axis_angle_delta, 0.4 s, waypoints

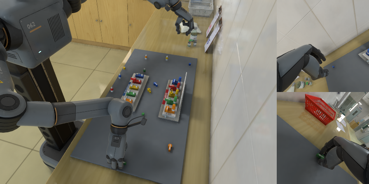R 577 -242 27, 0 0 -100, 19 -98 0, 13, tips 17 32 123, 25 62 125, 6 62 124, -13 40 67. L 607 503 250, 0 0 -100, -98 -21 0, 30, tips 17 -24 123, 26 -70 125, 6 -70 125, -13 -40 67. Base. Camera 786 -546 755, -29 66 -69, 92 40 0

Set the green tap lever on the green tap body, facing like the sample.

right position: -0.1 0.3 0.9; rotation: 0.00 0.00 1.00 1.5; gripper: 0.0; thumb: 0.1 0.4 -0.2; index: 0.0 -0.3 -0.1; middle: 0.0 -0.3 -0.1; ring: 0.0 0.0 -0.1
left position: 0.0 0.0 0.0; gripper: 3.0; thumb: 0.0 0.0 0.0; index: 0.0 0.0 0.0; middle: 0.0 0.0 0.0; ring: 0.0 0.0 0.0
base: 0.0 0.0 0.0
